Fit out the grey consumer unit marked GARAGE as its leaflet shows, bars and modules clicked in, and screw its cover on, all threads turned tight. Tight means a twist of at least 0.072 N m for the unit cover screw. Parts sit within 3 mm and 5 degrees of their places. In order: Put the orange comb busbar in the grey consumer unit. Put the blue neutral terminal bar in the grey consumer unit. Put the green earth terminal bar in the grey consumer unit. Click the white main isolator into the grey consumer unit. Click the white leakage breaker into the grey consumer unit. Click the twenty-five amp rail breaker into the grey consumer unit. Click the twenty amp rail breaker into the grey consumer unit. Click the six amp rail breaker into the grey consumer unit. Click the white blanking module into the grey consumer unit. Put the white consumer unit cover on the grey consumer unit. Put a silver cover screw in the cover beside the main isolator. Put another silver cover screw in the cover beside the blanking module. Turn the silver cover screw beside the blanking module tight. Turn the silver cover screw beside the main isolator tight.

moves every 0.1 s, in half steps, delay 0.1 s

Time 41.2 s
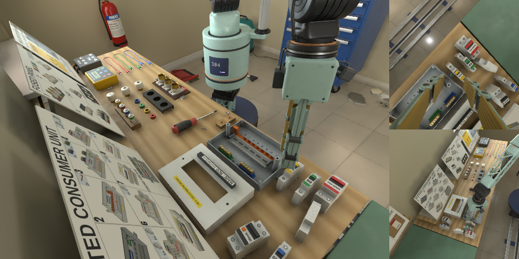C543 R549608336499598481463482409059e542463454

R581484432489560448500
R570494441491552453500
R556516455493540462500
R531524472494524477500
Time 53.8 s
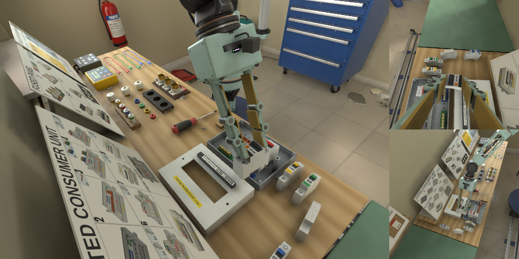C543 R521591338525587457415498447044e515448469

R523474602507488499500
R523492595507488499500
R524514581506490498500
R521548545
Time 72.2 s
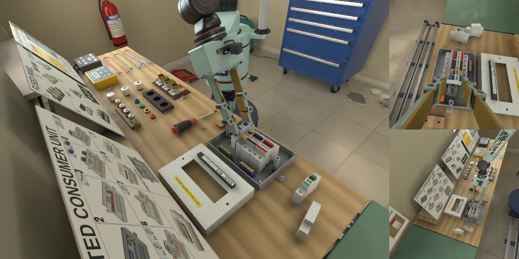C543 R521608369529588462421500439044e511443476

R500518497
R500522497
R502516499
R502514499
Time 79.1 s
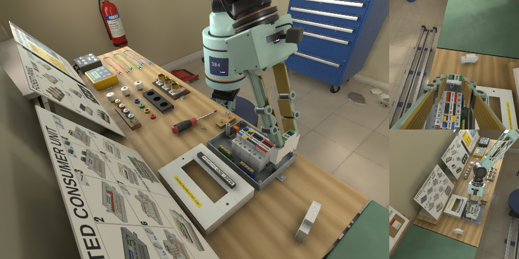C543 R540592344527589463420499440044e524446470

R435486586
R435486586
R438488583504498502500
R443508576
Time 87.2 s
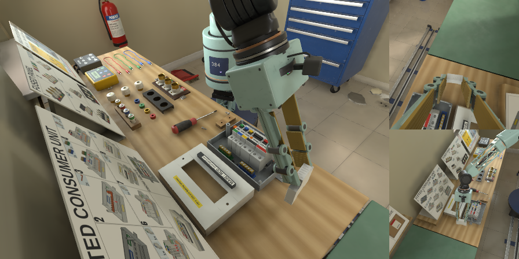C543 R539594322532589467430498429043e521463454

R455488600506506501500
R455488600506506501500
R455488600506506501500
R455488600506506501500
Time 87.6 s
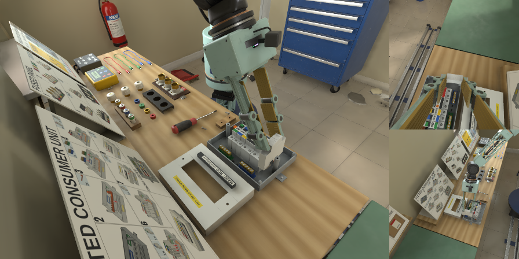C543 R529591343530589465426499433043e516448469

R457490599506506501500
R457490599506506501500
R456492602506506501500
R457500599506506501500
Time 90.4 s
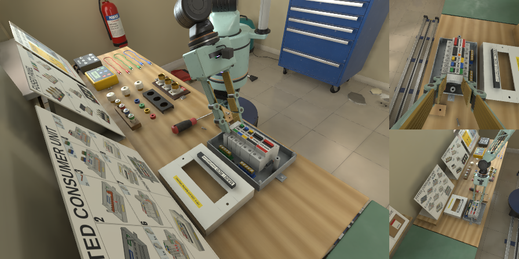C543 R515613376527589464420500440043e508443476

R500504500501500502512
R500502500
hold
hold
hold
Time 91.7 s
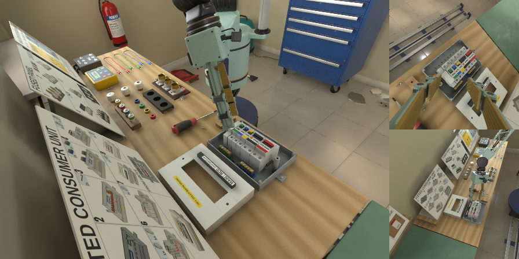C543 R513602370523592468493469405085e510441478

R486500467485414538508
R488500469485412538500
R485500469486412537508
R486500467487412538500
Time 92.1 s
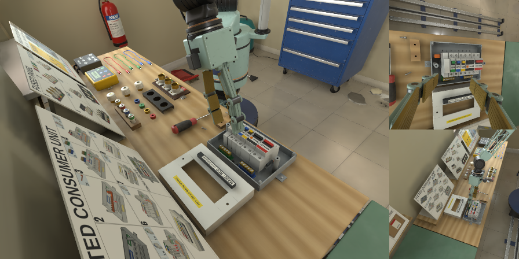C543 R510602364518594471553466422097e511443475

R488502469489412537508
R488500469490412539500
R485500466492412538508
R486500467495412538500
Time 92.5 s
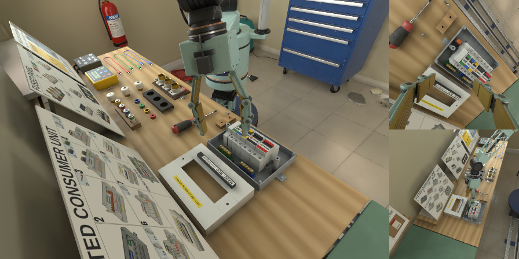C543 R507602356509596474598487485118e514447470

R485502469496414539508
R486502467496412539500
R488498469499412540508
R485500469503412539500
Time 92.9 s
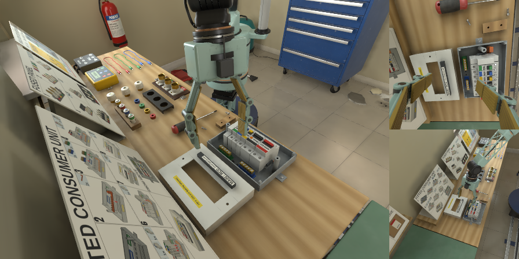C543 R504603350499597475586514549135e517451465

R486500467504412540508
R488506469506414539500
R490508472509414539508
R488514476513414541500
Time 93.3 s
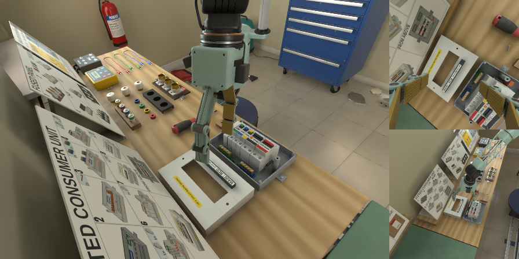C543 R501603343488596476531527591151e520456461

R490520478514414540508
R494524479519414539500
R491530482520418538504
R494544487519430533500
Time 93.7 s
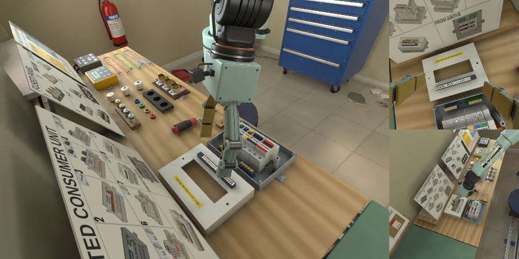C543 R499607339478595477470515594162e523460456

R495550491514446527500
R499534493507470515500
R499510498
hold
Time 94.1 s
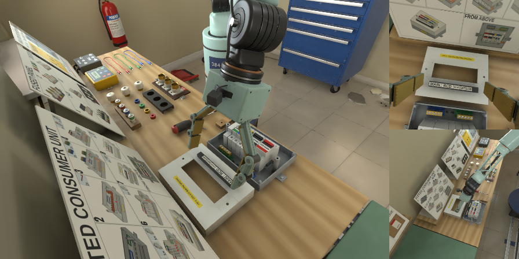C543 R498615337471593477439500579164e526466451

hold
R501522502
R503538503500502500500
R501534502
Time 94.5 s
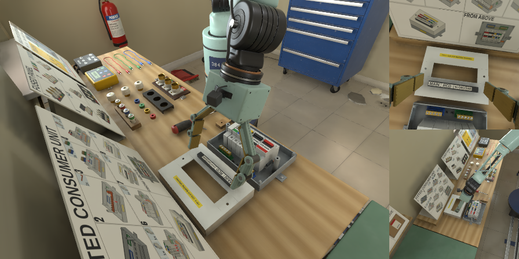C543 R499618337471593477440500580164e527467451

hold
hold
R500500500500500500483
hold
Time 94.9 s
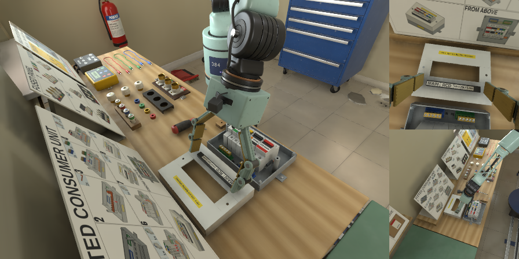C543 R499621337470593477440500580164e527469449

hold
hold
hold
hold
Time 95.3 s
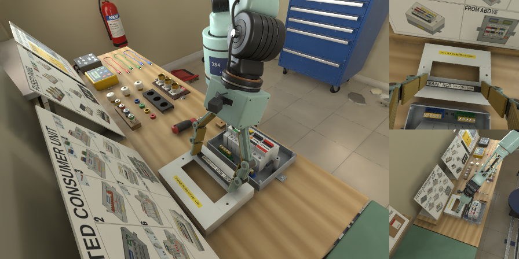C543 R499621337470593477440500580148e527469449

R500500500500500500490
R500500500500500500490
R500500500500500500490
hold
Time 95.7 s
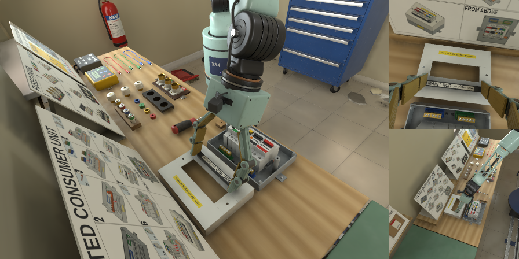C543 R499620337470593477440500580147e527469449

hold
hold
hold
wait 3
R503456503
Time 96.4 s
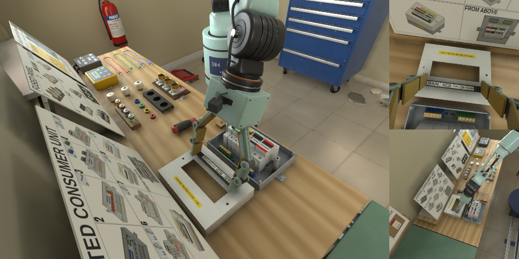C543 R499620338470593477440500580147e527469449

R509412508
R523388520
R537404527
R557430542
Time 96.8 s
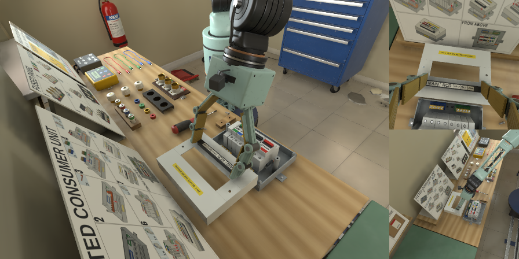C543 R502604340471593477440501580147e529457459

R575452555
R583482562
R588496565
R588506565
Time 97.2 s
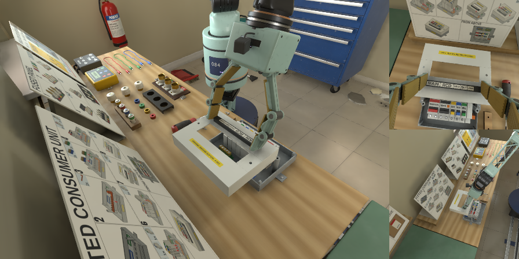C543 R515595350470592476440501580147e536449467

R584512563504500499500
R567526551
R550540537
R526552520
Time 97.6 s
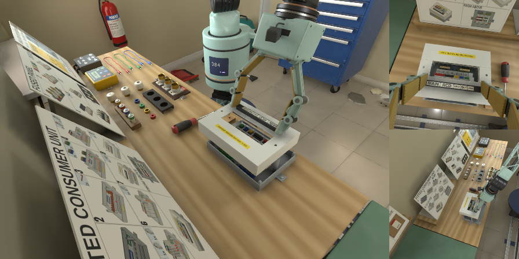C543 R532597363469592476440501580147e545444473

R510550510
R501532502
hold
hold
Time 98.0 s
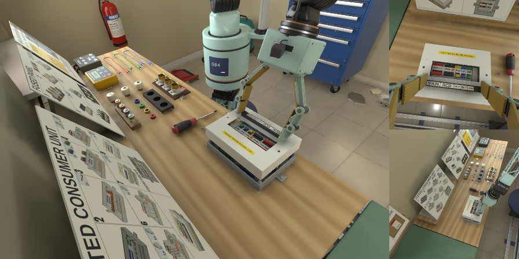C543 R535607365470593478440500580147e548448469

hold
R500504500
R502508499
R502514499
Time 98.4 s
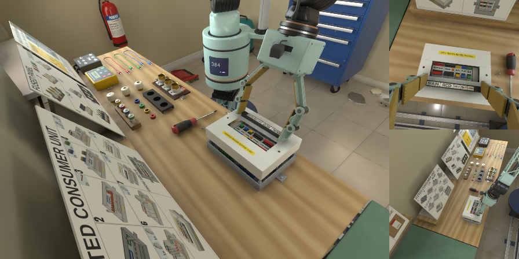C543 R535607365470593478440500580147e548448469

R501520502
R500524500
R500524500
R500514500
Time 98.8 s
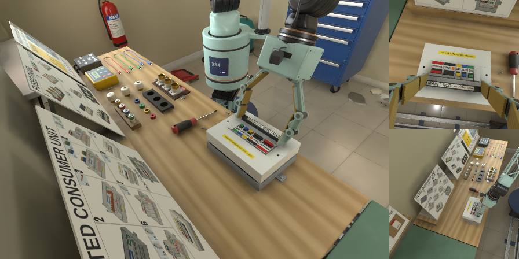C543 R536612365470593478440500580147e548450467

hold
R500504500500500500500
hold
hold
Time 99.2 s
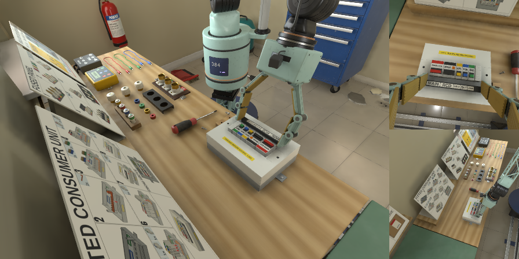C543 R536613365470593477440500580147e548450466

R500502500
R500502500500500500509
hold
R500502500500500500516
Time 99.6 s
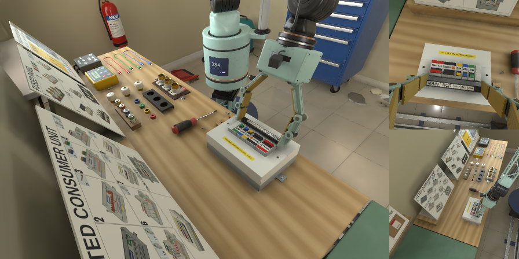C543 R536613365470593477440500580147e548450466

hold
hold
hold
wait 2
R491462508501514494485
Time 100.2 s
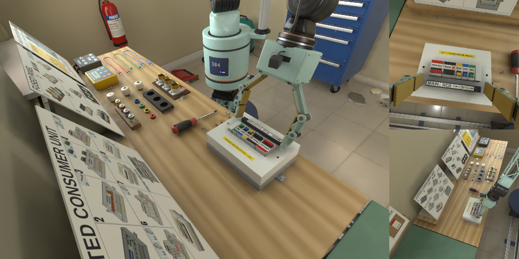C543 R536613365470593477440500580163e548451466

R477428516500528490460
R457434530502538486500
R442474536503546482460
R430498541505550481462
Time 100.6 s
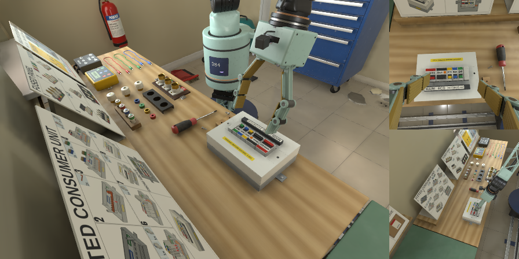C543 R530603370473595483459504591129e544445472

R428498548503552482460
R428500548503552482466
R430502546503550482460
R435514540503550482470
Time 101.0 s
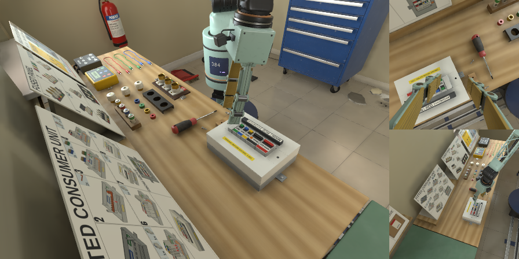C543 R512602381484599494501506600064e528442475

R442530536503550482460
R450548533503550482500
R459560528502548483479
R471568518503538487500
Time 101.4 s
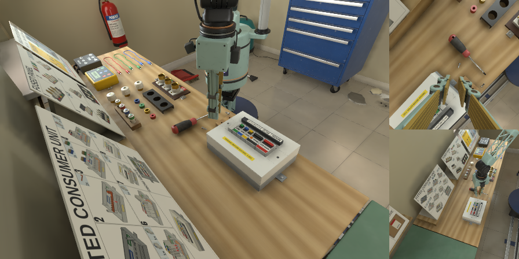C543 R501611388497600499538502592015e516445473

R482568512502526493500
R492542506500512497500
hold
R500498500
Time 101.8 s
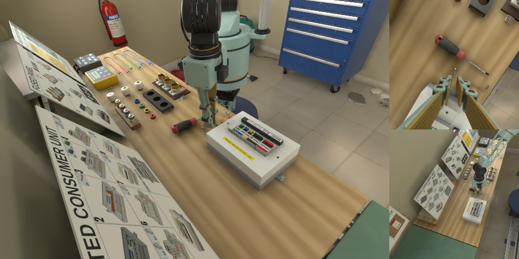C543 R499621390501600500549500587014e512449468

hold
hold
hold
R502498499
hold
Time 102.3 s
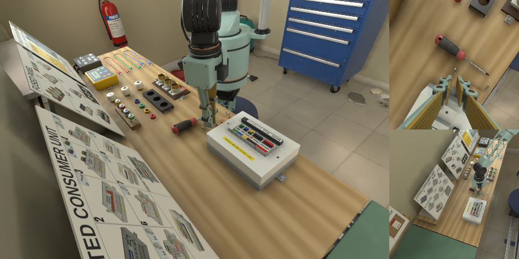C543 R499621389500600500549500587014e512449468

hold
hold
R478504510500498500500
R456510522500496500500
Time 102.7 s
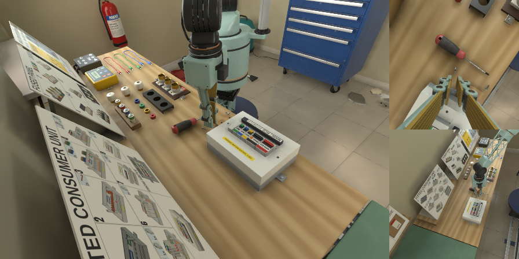C543 R499621389500600500549500587014e512449468

R452518526502494499500
R464524522
R477534513
R491538505
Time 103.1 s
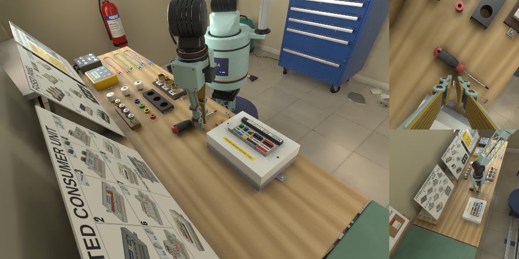C543 R490625394501600501546499589014e506450469

R499526498
R500510500
hold
R500504500500500500486
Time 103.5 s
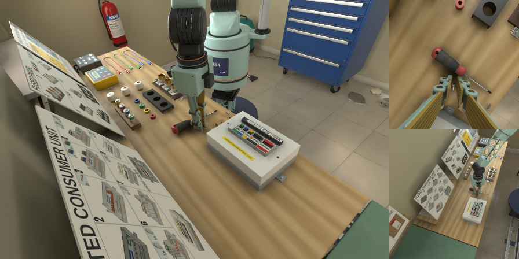C543 R489629394500600501546499589014e505452466

hold
hold
hold
hold
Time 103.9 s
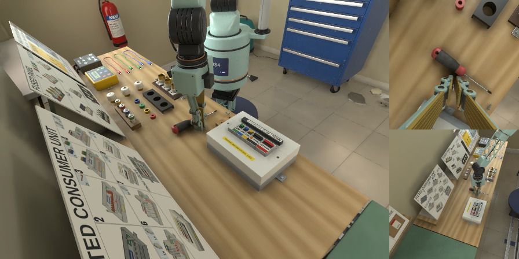C543 R489629394500600501546499589008e505452466

hold
hold
hold
R508458494500496510500
R519416485504492520500
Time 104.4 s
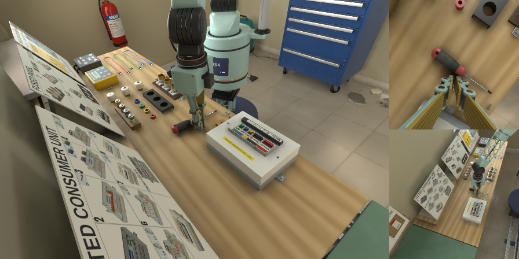C543 R490627394499600500545500589007e507451467

R533396474508488535500
R538410461511484545500
R551426451511482552500
R557438444511482555500
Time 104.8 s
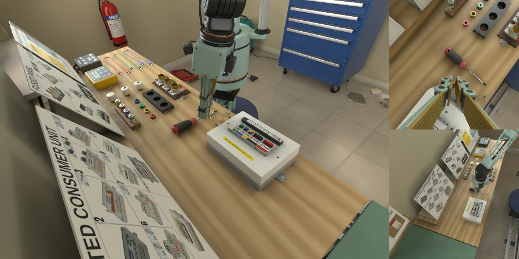C543 R498607387472596504534506594007e526446470

R567462433510482557500
R576480426507482556500
R584494422504482556500
R582498423506480555500
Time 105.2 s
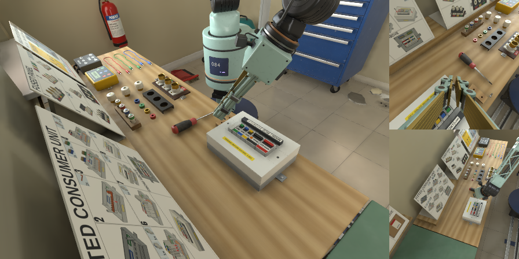C543 R513602372439579505520509598007e550460458

R582498423507480553500
R581498425507480553500
R581500425504480553500
R579500426504480553500
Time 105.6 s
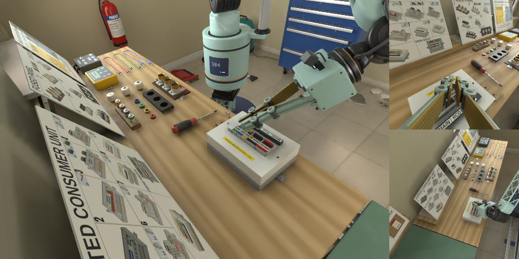C543 R527601359417556501506507600007e568477448

R579500429506480552500
R576504431505478550500
R560518444502480544500
R538538467501486533500
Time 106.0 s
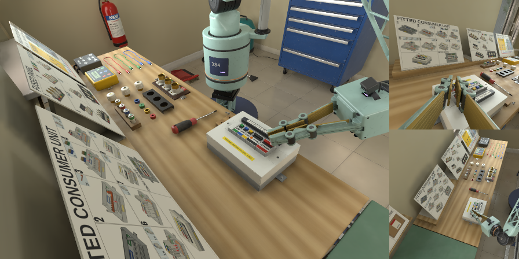C543 R543602344404527493493502600007e587505439

R516540487501492520500
R505522496
hold
hold
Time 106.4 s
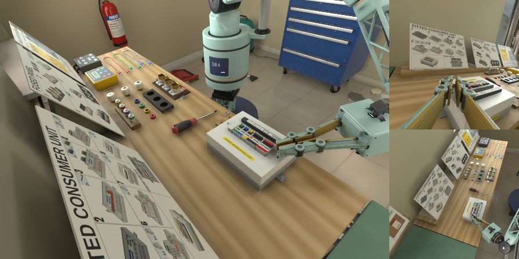C543 R547608341402515488488500599007e593521435

hold
R500504500
R500508497
R500510497
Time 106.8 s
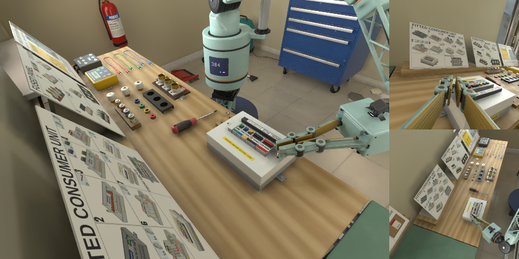C543 R547608341402516488488500599007e593520435

R500510500
R500508500500498500500
R500508500
R500508500
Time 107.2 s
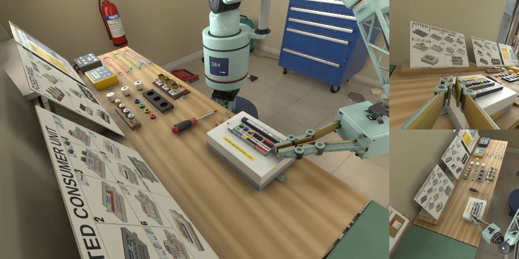C543 R547610341402516488487500599007e593522435

R500508500
hold
hold
hold
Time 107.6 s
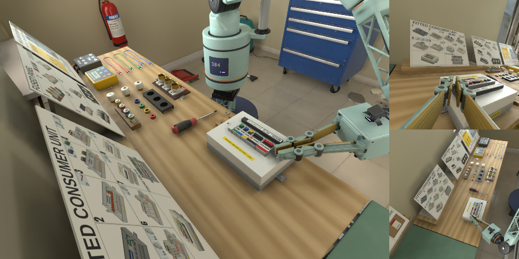C543 R547612341402516488488500599007e593523435

R500500500500500500510
R500500500500500500507
hold
hold
hold
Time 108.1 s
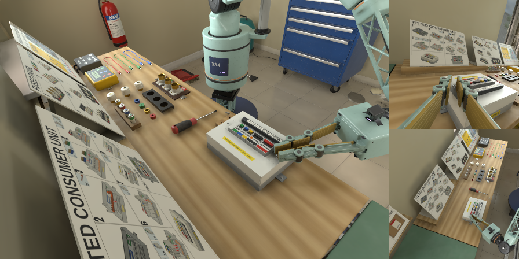C543 R547612341402516488488500599015e593523435

hold
hold
hold
R498456507499502496500
R492418519497506490500
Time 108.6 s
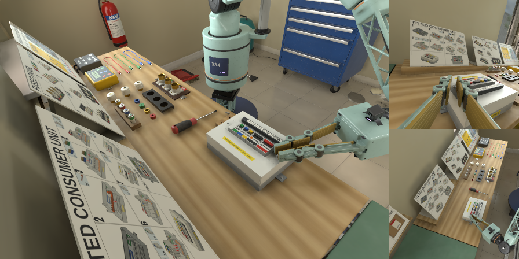C543 R546609341402516488488500599015e593520435

R480418552491518476500
R470460578485530463500
R463492597484538454500
R462512603484540451500
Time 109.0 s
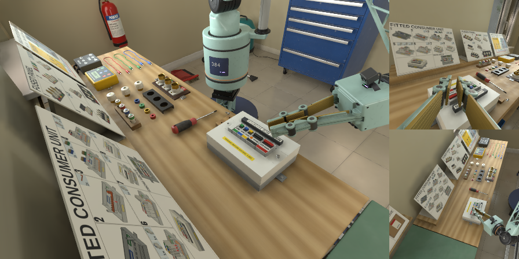C543 R541598356407537501505511599015e584495443

R462524603484540449500
R462524603484542449500
R463520604483542447500
R465522603484542446500
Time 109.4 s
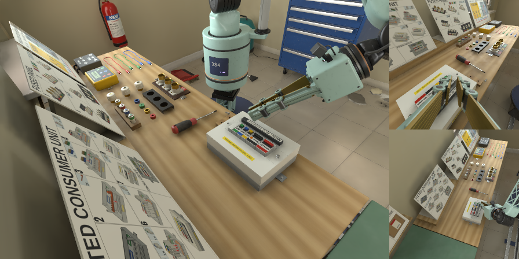C543 R533603378427567515535517592015e568472452

R463520604484542446500
R462526600484542446503
R466538594484542446500
R471554582484540446500
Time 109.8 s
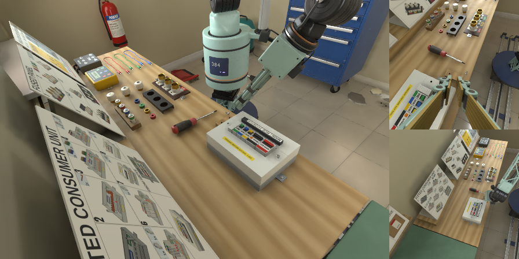C543 R526608397456587521560512579015e552455462

R480564555489532458500
R487564528493522472500
R498546510
hold
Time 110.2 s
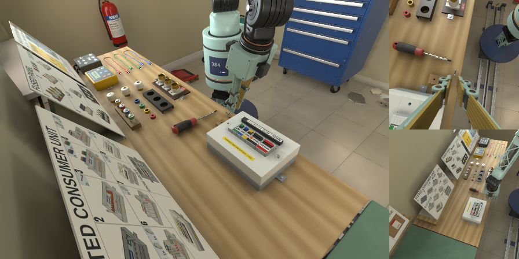C543 R522622407483597519576500565018e534449467

hold
hold
hold
hold
R486506514500504500500
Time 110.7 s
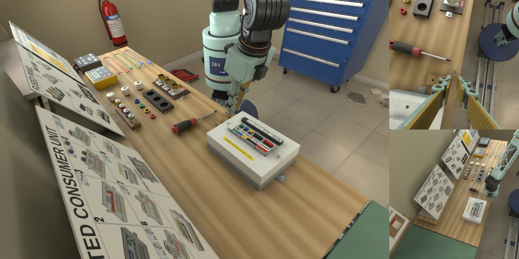C543 R522621407483597520576500565018e534449466

R474512529500508500500
R473520530500508500500
R484526518500506500500
R492528509
